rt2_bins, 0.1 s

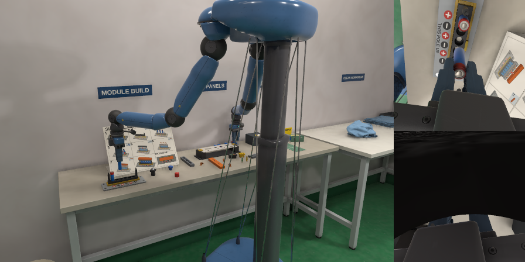R 423 -550 45, 0 0 -100, -31 -95 0, 25. L 543 418 143, 0 0 -100, 91 -40 0, 17. Base. Camera -651 1222 645, 62 -75 -25, -77 -63 -1

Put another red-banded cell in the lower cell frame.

0 128 128 125 128 128 128 187 128 128 121 128 128 128 219 128 128 128
